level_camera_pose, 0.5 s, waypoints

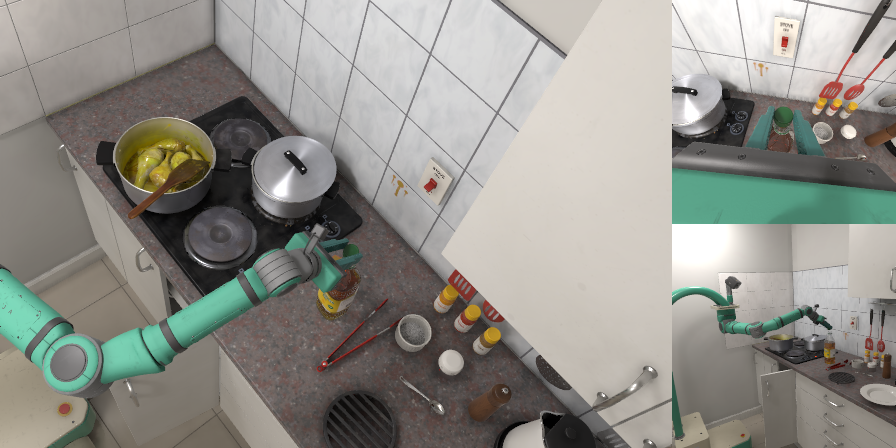R 225 1184 677, 62 57 54, 66 0 -75, 35. Camera 2394, 14 84 53, 99 -16 0
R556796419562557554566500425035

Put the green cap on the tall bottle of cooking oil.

R556798417567545559566500425025
